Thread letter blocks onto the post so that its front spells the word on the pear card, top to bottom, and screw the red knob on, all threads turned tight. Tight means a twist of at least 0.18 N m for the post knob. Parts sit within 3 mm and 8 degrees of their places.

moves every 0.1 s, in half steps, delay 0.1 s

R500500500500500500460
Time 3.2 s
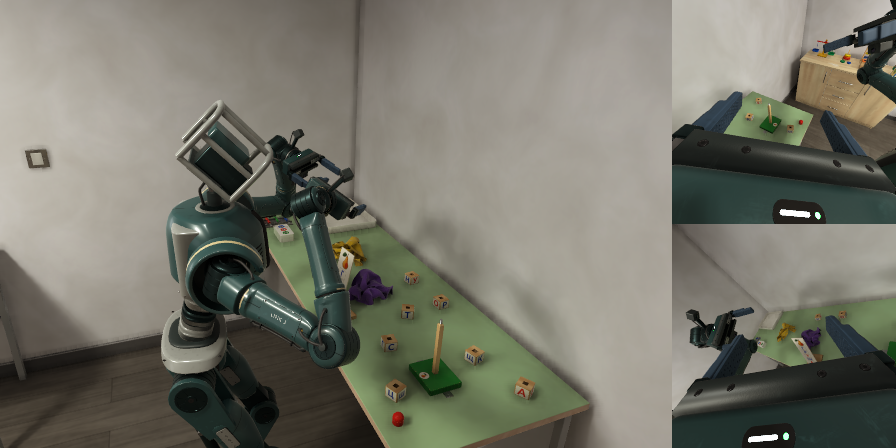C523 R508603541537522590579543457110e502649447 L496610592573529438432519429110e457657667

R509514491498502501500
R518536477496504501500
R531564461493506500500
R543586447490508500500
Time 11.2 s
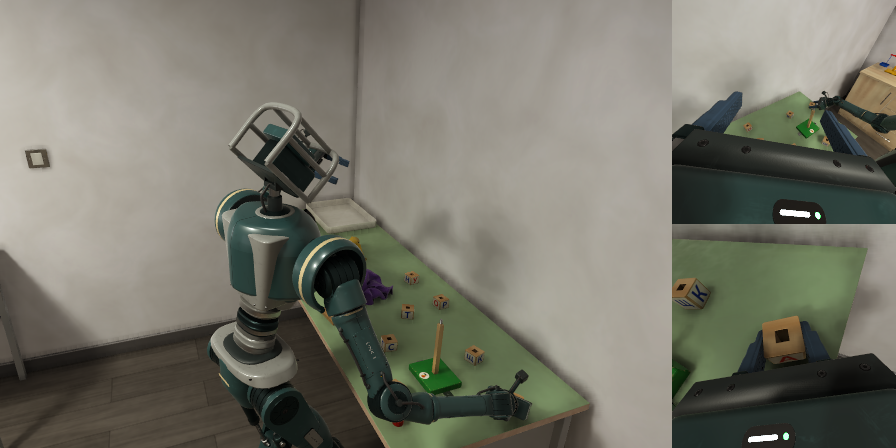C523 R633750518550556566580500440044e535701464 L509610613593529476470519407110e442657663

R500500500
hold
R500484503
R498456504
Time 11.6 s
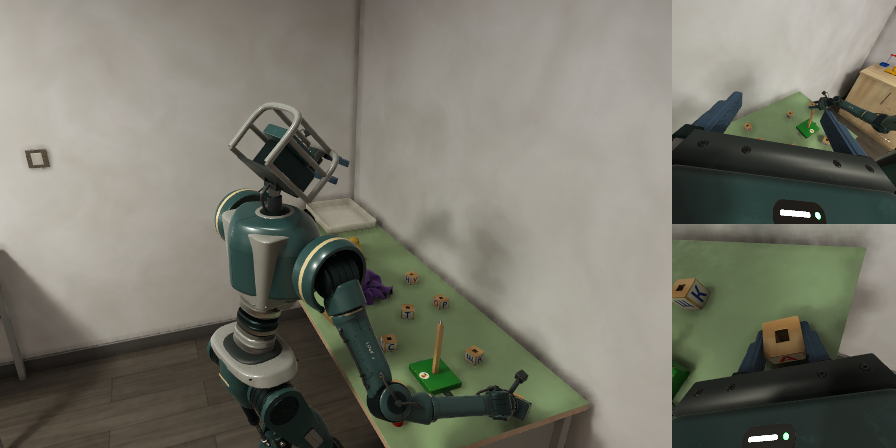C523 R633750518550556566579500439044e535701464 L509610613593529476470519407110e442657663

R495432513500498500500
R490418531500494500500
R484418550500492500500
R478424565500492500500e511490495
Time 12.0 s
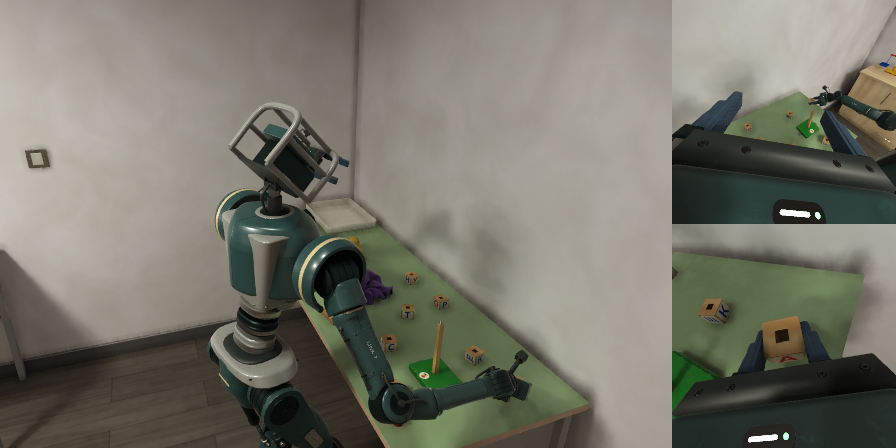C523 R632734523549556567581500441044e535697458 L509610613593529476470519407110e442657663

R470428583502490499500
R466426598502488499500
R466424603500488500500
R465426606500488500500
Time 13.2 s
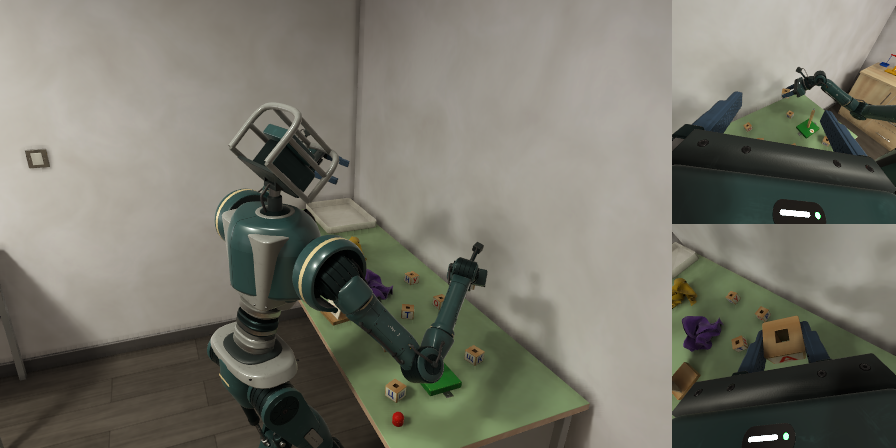C523 R609688585531556577593499463044e557694487 L509610613593529476470519407110e442657663

R486472539500494500500
R494488516
hold
hold
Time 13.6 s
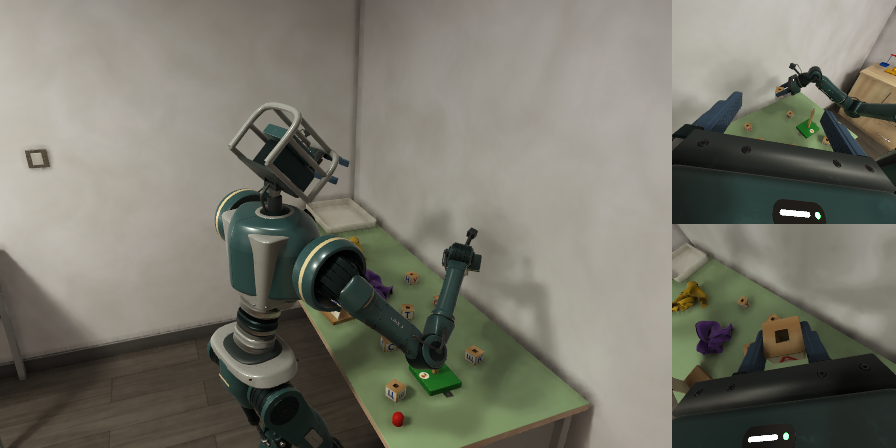C523 R606681595527556578595500467044e561691496 L509610613593529476470519407110e442657663

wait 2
B499501498
B499504493
B498509485
B497514476
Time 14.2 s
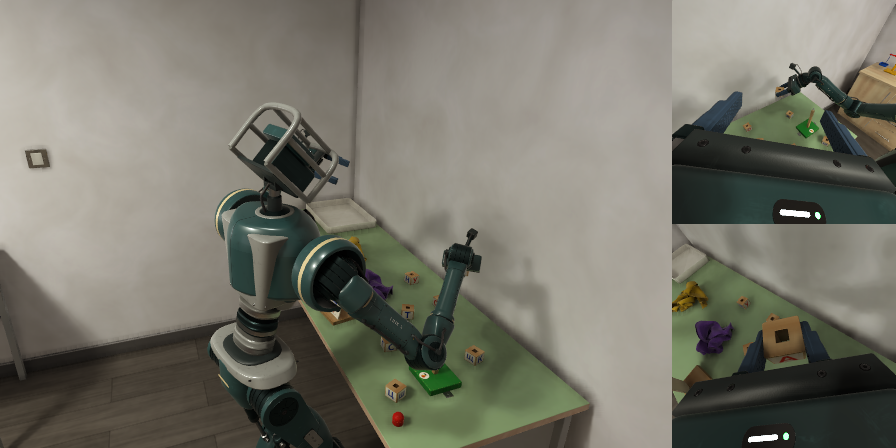C523 R606681594528556578594500467044e560691495 L509610613592529475469519407110e442657663

B496518468
B496522462
B496526456
B495530450
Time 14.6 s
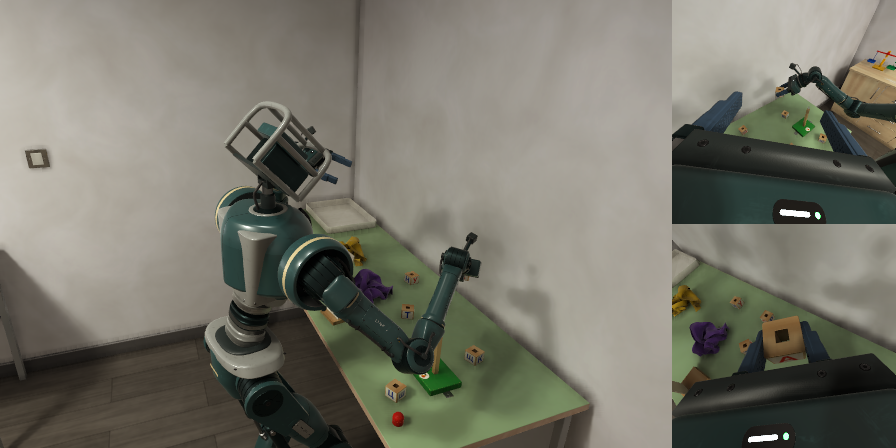C523 R605681585535556575591500458044e550691491 L510610613590529467460519410110e448657669

B494532445
B494534441
B494536438
B494537436
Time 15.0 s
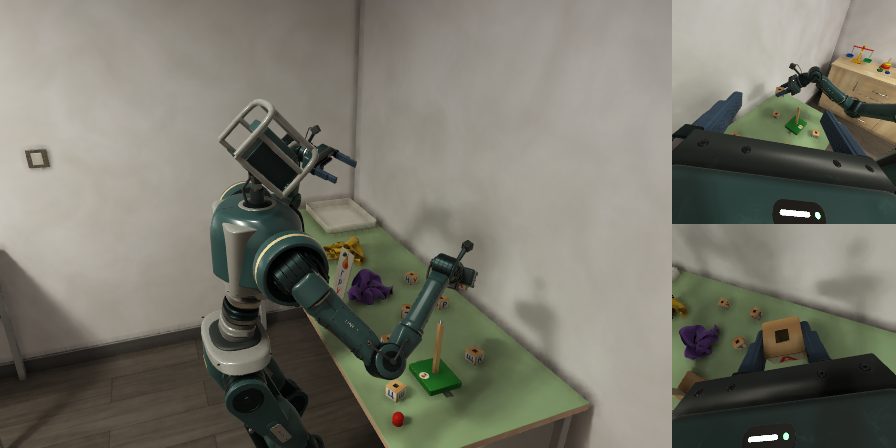C523 R601681570547556569583500444044e531691486 L512610613583529452446519418110e460657679

B494537435
B494538434
B494537436
B494535439
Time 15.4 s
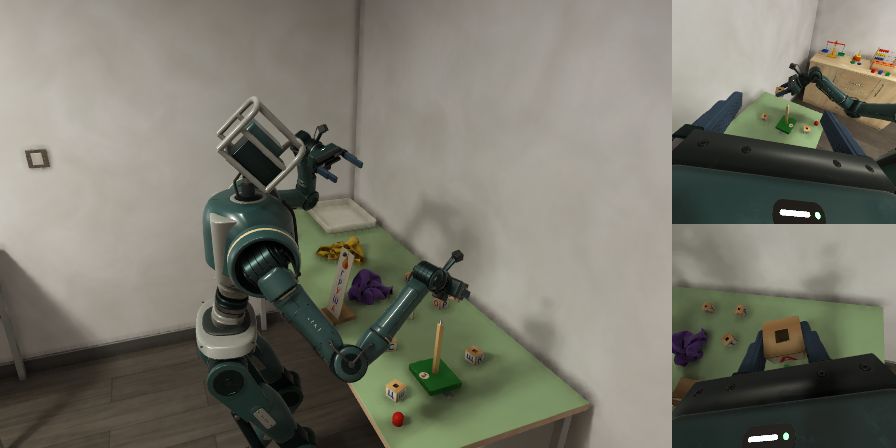C523 R593681553559556558570500429044e508691484 L515610612572529437431519430110e477657687

B494534442
B495532445
B495528450
B495525456
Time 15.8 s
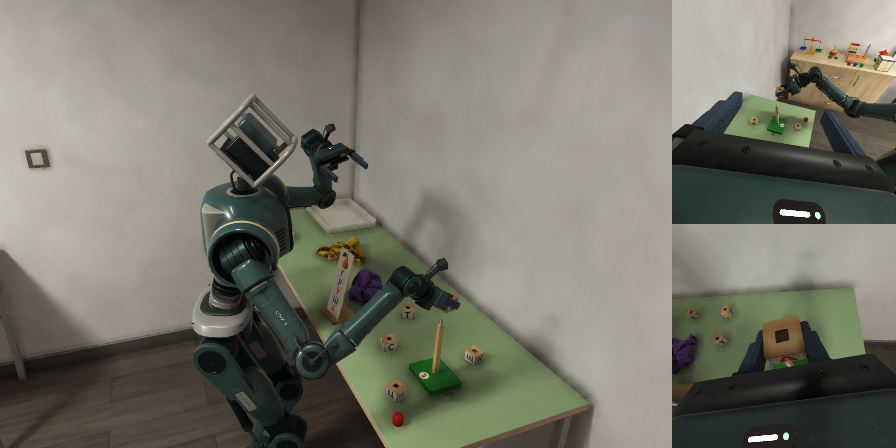C523 R583681539569556547556500417044e488691487 L517610612559529425420519444110e493657692

B496521463
B497517470
B497513477
B498509486
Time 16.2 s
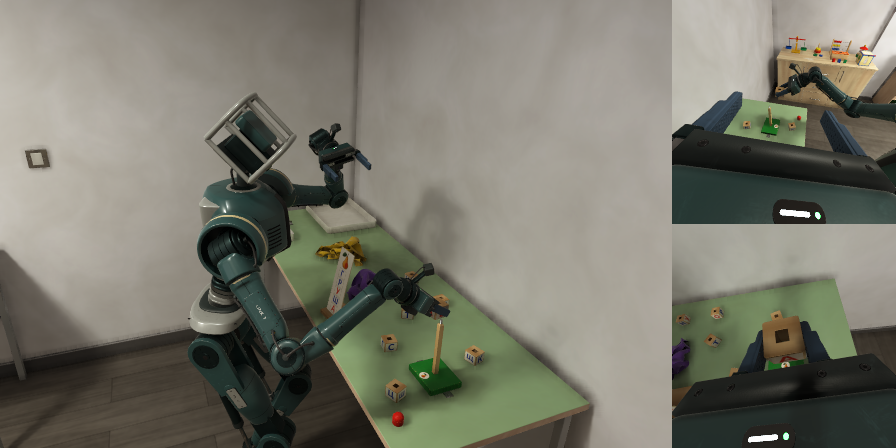C523 R576681531574556538546500411044e475691490 L518610611550529419414519453110e504657693

B499504494
hold
hold
hold
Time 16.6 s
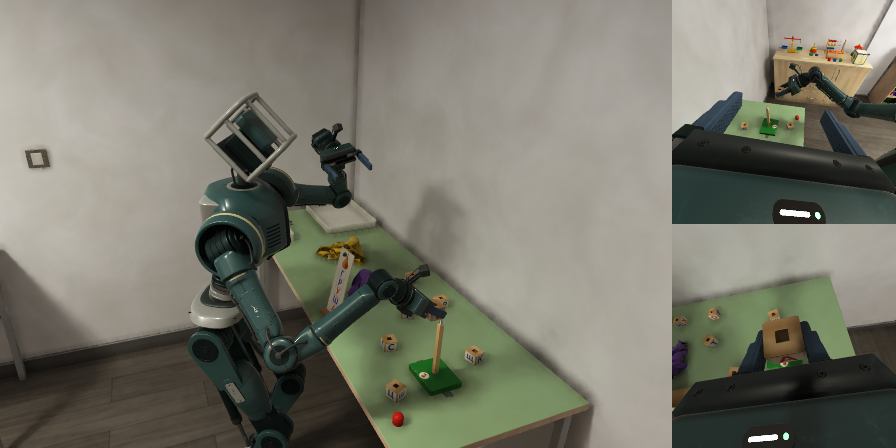C523 R574681529575556536543500410044e472691491 L518610611548529417412519456110e506657693

hold
R493520510500502500500
R483542522500504500500
R476564535500506500500
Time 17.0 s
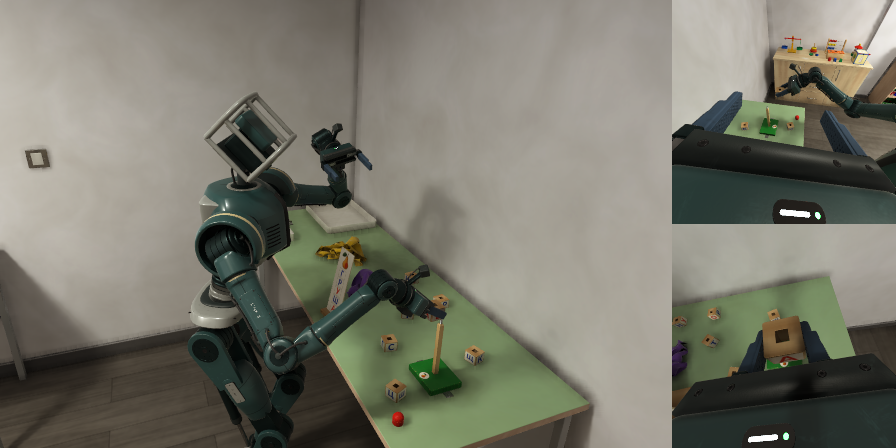C523 R573682530575556536543500410044e471692492 L518610611548529417412519456110e506657693

R470574541500508500500
R474564536500506500500
R481544526500504500500
R489524513
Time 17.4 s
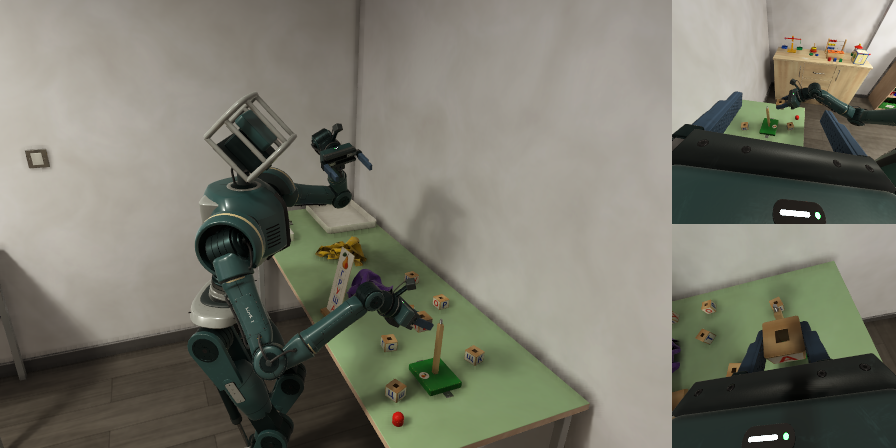C523 R568696537577556532539500408044e462700496 L518610611548529417412519456110e506657693

hold
R500500500
hold
R503498500
R516486506
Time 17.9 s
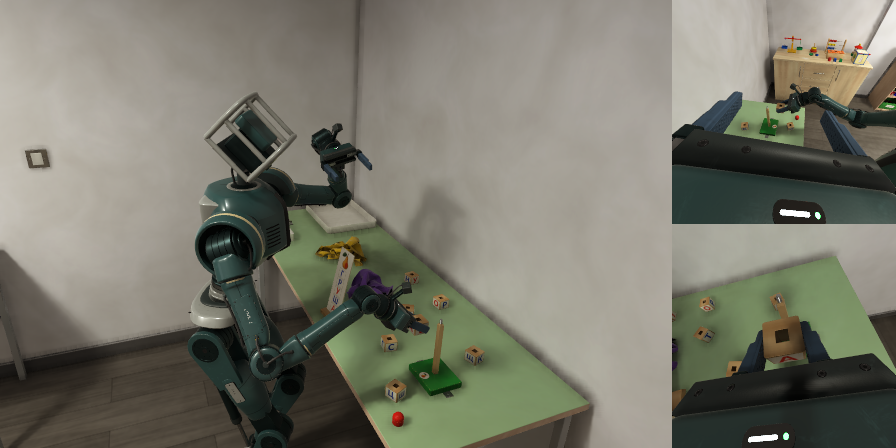C523 R566700539577556531538500407044e461701497 L518610611548529417412519456110e506657693

R534472513500500503500
R552466522498500504500
R564468528498500504500
R565484525
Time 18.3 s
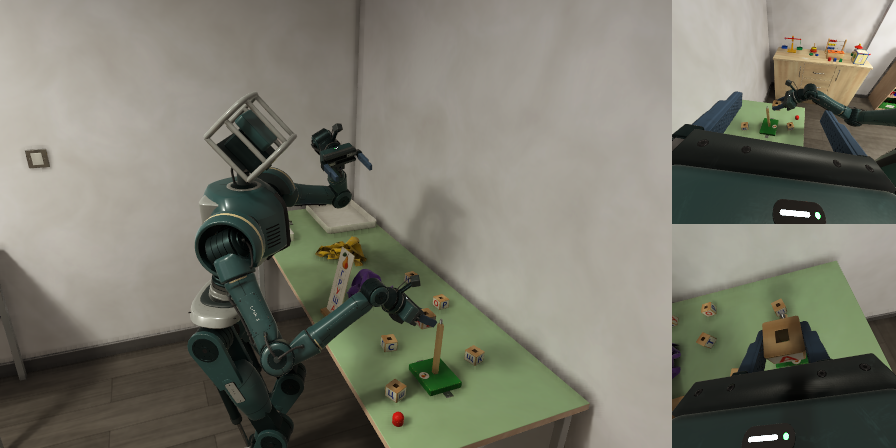C523 R573695542576557531538500407044e469698500 L518610611548529417412519456110e506657693

R554504521
R534522513
R513530505
R503536500
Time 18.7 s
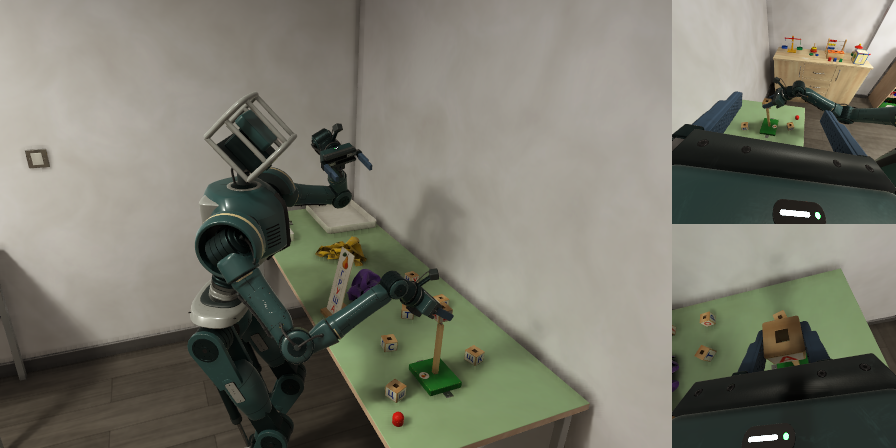C523 R585695547575558531538500407044e479694506 L518610611548529417412519456110e506657693

R499540498
R498544501e485516510
R499552498
R500568500
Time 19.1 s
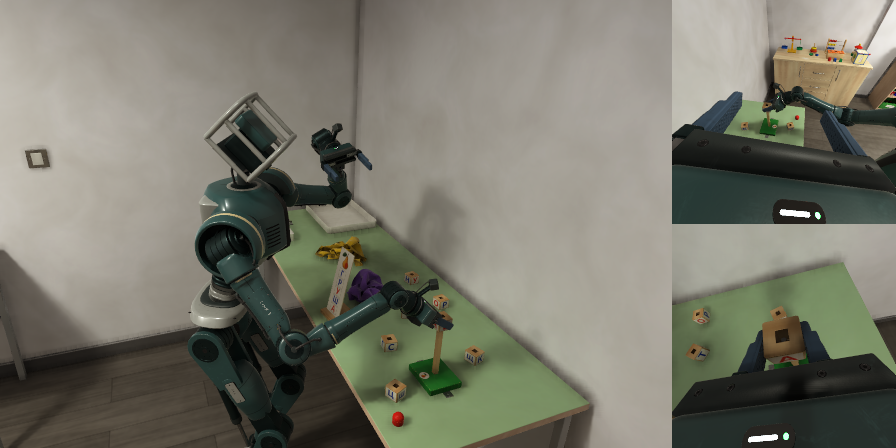C523 R585703547575558531538500407044e476697507 L518610611548529417412519456110e506657693

R500584500
R500598500
R500594500
R499592498
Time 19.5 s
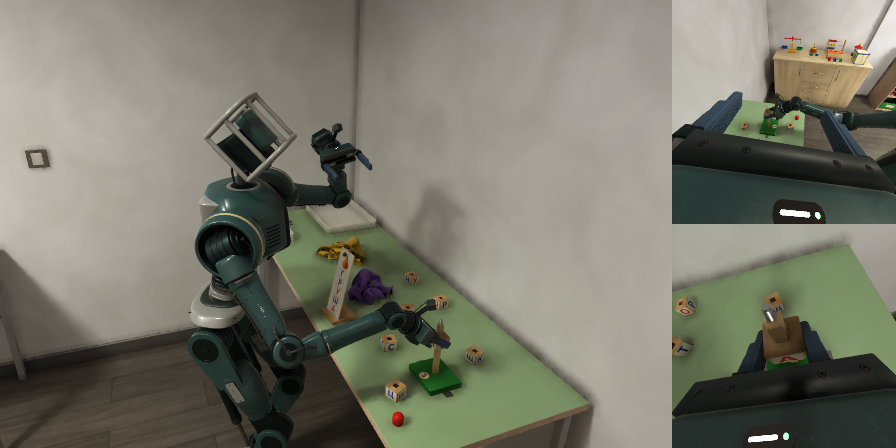C523 R585720547575558531538500407045e472701509 L518610611548529417412519456110e506657693

R499590498
R499572498
R499554498
R499534498
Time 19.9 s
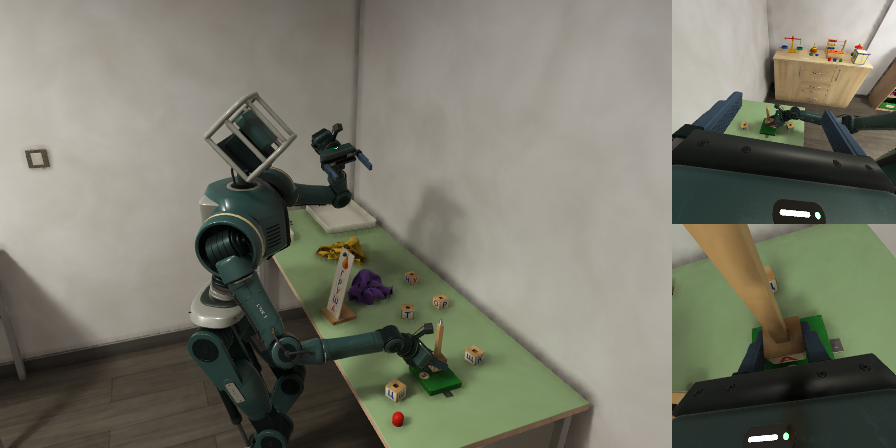C523 R585739547575558531538500407044e470703512 L518610611548529417412519456110e506657693

R499520498500500503526
R500510500
hold
hold
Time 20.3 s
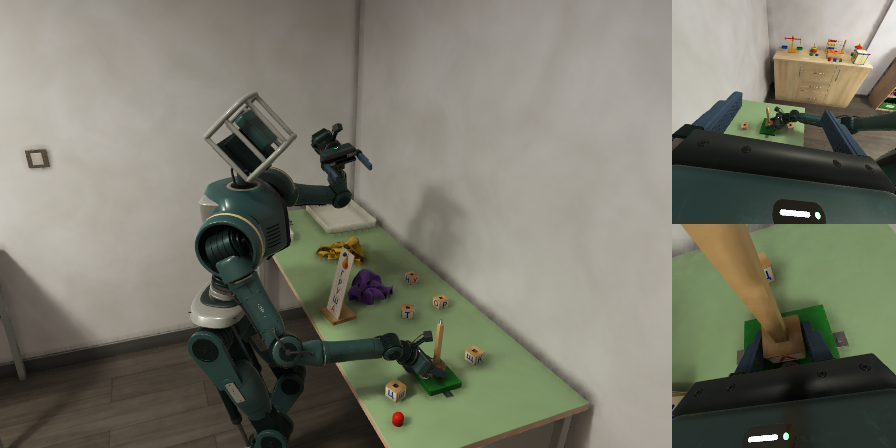C523 R585744547575559531538500407054e471703513 L518610611548529417412519456110e506657693

hold
hold
hold
hold
R475488489
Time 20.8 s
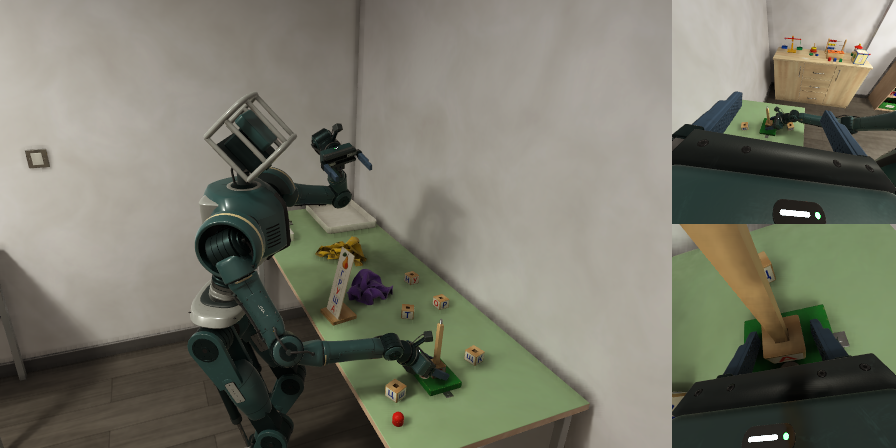C523 R585744547575559531538500407070e471703513 L518610611548529417412519456110e506657693

R449474480
R437454476500502500500
R442432477
R456412483500504500500
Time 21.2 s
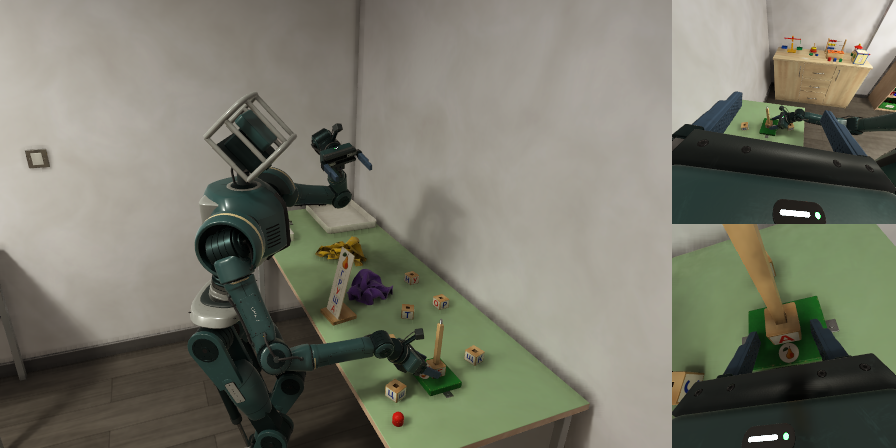C523 R576739543575559530537500407070e462706507 L518610610548529417412519456110e506657693

R469398488500508500500
R480382492500512500500
R487378495500518500500e519498509
R487410495500522500500
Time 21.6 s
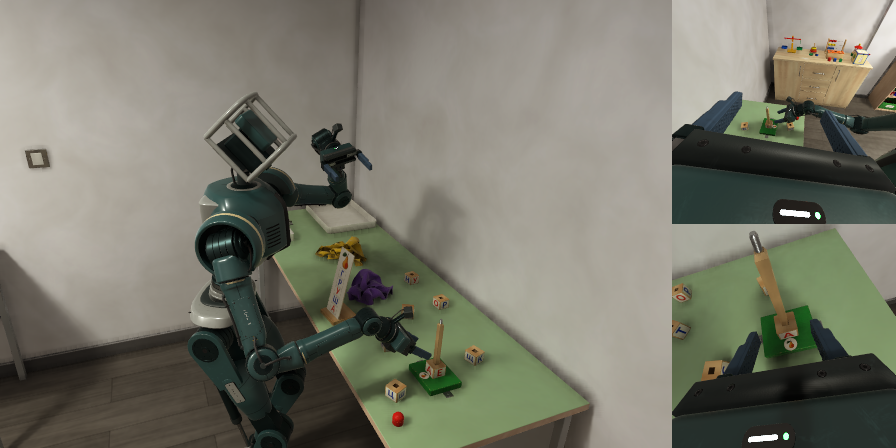C523 R569721540576559527533500406070e457705502 L518610611548529417412519456110e506657693

R485450493501524502500e509504516
R486464498500524500500e521468453
R487466502500524500500e542410384
R486476498500524500500e556372369
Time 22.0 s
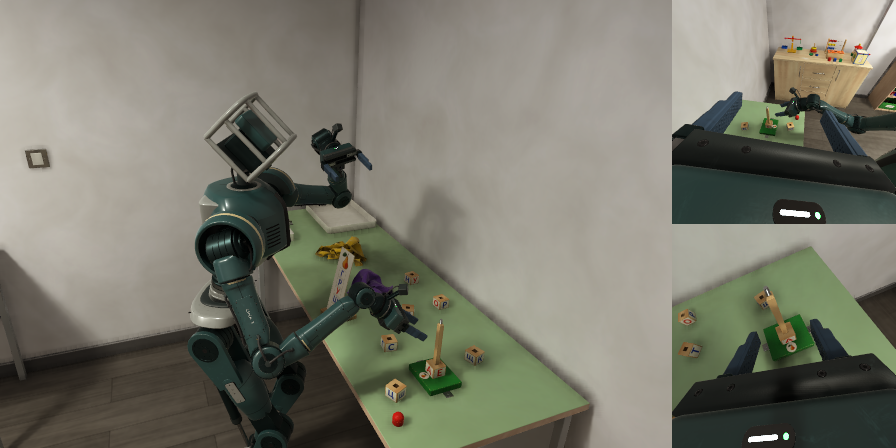C523 R565702539580559512515500401070e461703501 L518610611548529417412519456110e506657693

R487496495501520502500e554364397
R485514493501518502500e549372431
R487518492501518502500e547380456
R487518489502518503500e544400479
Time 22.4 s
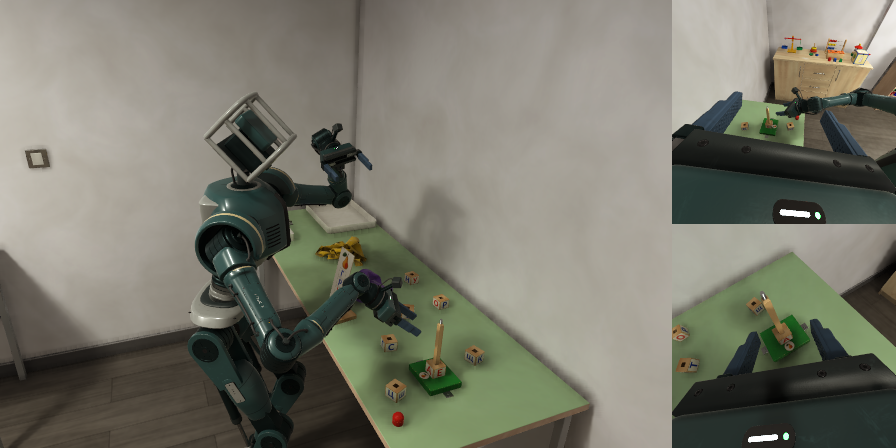C523 R562701539581559499499500400070e473676479 L518610611548529417412519456110e506657693

R487518489502518503500e540418494
R487518492501516502500e532444504
R487516495501516502500e525468511
R479536495500526503500e537478528
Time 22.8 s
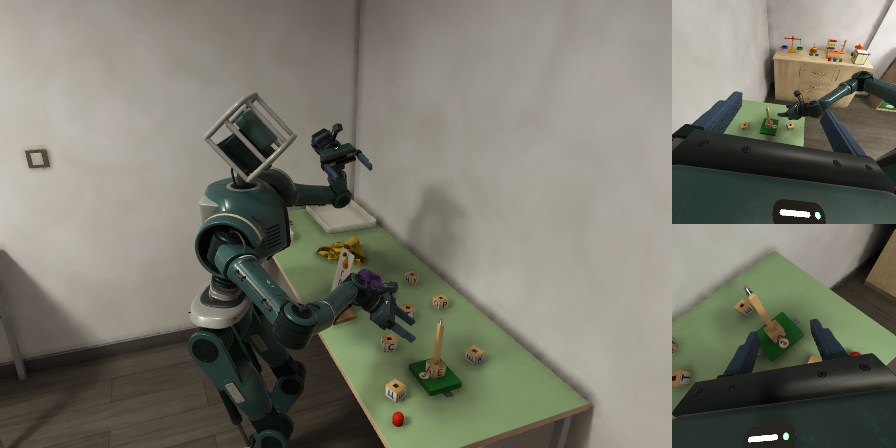C523 R559704536580559489486500401070e481658476 L518610611548529417412519456110e506657693

R466568490500546503500e552494549
R455594485501558502500e547532562
R451610486501560502500e541552571
R455606488501554502500e538540571
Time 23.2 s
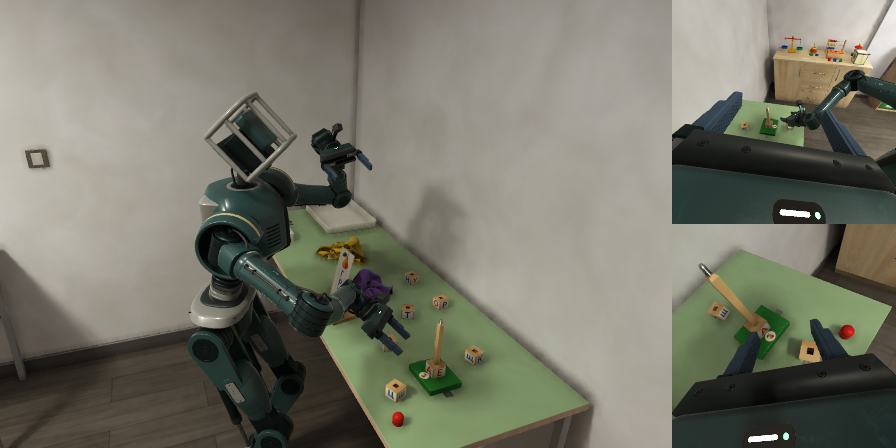C523 R553717534572560465456500410070e490658486 L518610611548529417412519456110e506657693

R467582492501540502500e533518560
R479554495501526502500e522508541
R489524498
hold
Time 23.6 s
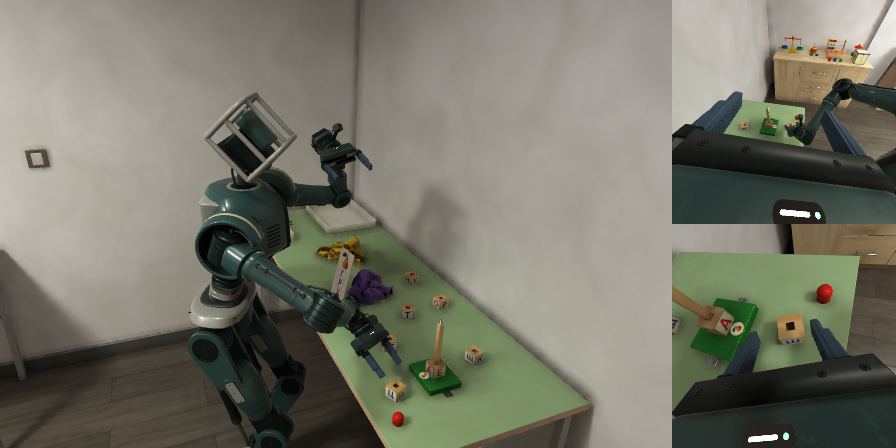C523 R545736531557561445431500428070e497664498 L518610611548529417412519456110e506657693

R500500500
hold
R505508497
R512524486500502500500
